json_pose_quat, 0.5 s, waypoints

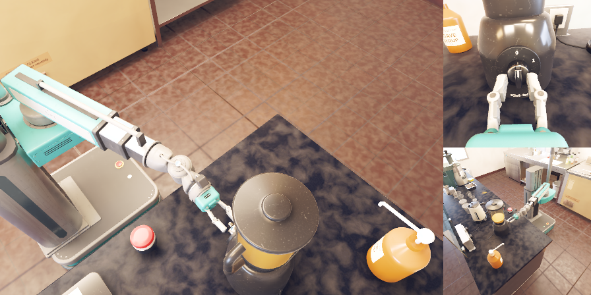R 222 -765 86, -2 -100 -6, -100 2 0, 26. Camera -2 -988 890, 38 42 -83, 74 -67 0
{"arm": {"position": [0.222, -0.765, 0.086], "rotation": [0.489, 0.509, -0.522, 0.480], "gripper": 0.026}}

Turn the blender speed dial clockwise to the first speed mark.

{"arm": {"position": [0.221, -0.768, 0.086], "rotation": [0.489, 0.508, -0.521, 0.481], "gripper": 0.000}}
